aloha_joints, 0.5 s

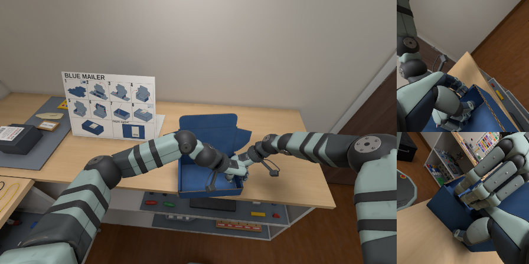R joints 97 22 34 75 0 -40 -110, 509 -105 844, -1 3 -100, -15 99 3, 6, tips 13 30 104, 18 48 104, 3 49 103, -10 49 102. L joints 63 17 107 92 54 14 -112, 448 -96 903, 3 -13 -99, -20 97 -13, 22, tips 13 -22 104, 18 -56 105, 3 -57 105, -11 -57 102. Torso joints 781. Base. Head 6 49. Camera 133 8 1512, 66 7 -75, 11 -99 0
[1.104, 0.305, 1.873, 1.603, 0.934, 0.244, -1.954, 0.27, 0.013, -0.022, 0.104, 0.018, -0.056, 0.105, 0.003, -0.057, 0.105, -0.011, -0.057, 0.102, 1.701, 0.377, 0.587, 1.301, 0.002, -0.691, -1.921, 0.07, 0.013, 0.030, 0.104, 0.018, 0.048, 0.104, 0.003, 0.049, 0.103, -0.010, 0.049, 0.102, 0.781, 0.000, 0.000, 0.000, 0.105, 0.847]

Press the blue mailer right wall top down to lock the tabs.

[1.072, 0.303, 1.883, 1.582, 0.926, 0.251, -1.994, 0.27, 0.013, -0.022, 0.104, 0.018, -0.056, 0.105, 0.003, -0.056, 0.105, -0.011, -0.057, 0.102, 1.687, 0.372, 0.588, 1.283, -0.001, -0.695, -1.921, 0.00, 0.013, 0.035, 0.102, 0.018, 0.047, 0.104, 0.003, 0.047, 0.103, -0.011, 0.048, 0.101, 0.780, 0.000, 0.000, 0.000, 0.105, 0.847]
